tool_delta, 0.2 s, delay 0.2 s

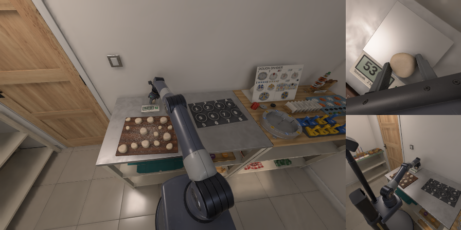R -172 655 755, -33 92 20, 51 0 86, 52. Base. Head -10 48. Camera 707, 0 75 67, 100 0 0

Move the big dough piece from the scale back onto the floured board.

R500500501500500500494 B500500500
